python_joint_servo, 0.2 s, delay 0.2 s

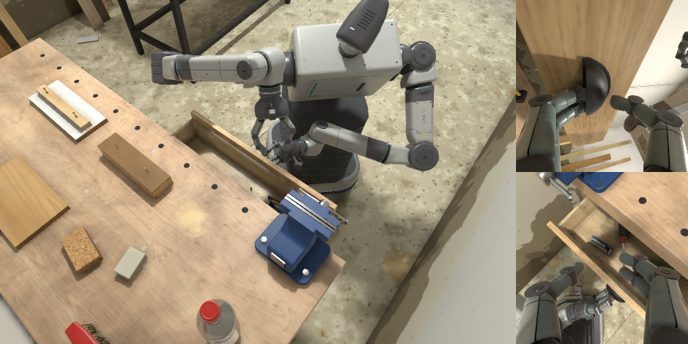R joints 11 100 57 131 -78 91 -41, 499 -278 231, 52 3 -85, 2 -100 -2, 50, tips 0 -34 146, 12 32 146, -12 33 146. L joints 79 6 -96 120 131 45 90, 414 -310 54, 40 -88 26, -11 23 97, 14, tips 0 19 128, 12 -10 128, -12 -15 134. Torso joints 32. Camera 1088 -356 1014, -54 3 -84, 8 100 -2
right.servo_j([0.194, 1.744, 1.001, 2.292, -1.361, 1.593, -0.709])
right.gripper.move(0.050)
right.move_thumb(0.000, -0.034, 0.146)
right.move_index(0.012, 0.032, 0.146)
right.move_middle(-0.012, 0.033, 0.146)
left.servo_j([1.383, 0.108, -1.673, 2.091, 2.286, 0.792, 1.565])
left.gripper.move(0.014)
left.move_thumb(0.000, 0.019, 0.128)
left.move_index(0.012, -0.010, 0.128)
left.move_middle(-0.012, -0.015, 0.134)
torso.move(0.032)

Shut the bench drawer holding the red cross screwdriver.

right.servo_j([0.209, 1.751, 1.015, 2.281, -1.336, 1.615, -0.712])
right.move_thumb(0.000, -0.034, 0.145)
right.move_index(0.012, 0.033, 0.146)
right.move_middle(-0.012, 0.033, 0.147)
left.servo_j([1.428, -0.062, -1.595, 1.772, 2.301, 0.644, 1.675])
left.gripper.move(0.000)
left.move_thumb(0.000, 0.013, 0.128)
left.move_index(0.012, -0.010, 0.129)
left.move_middle(-0.012, -0.009, 0.129)
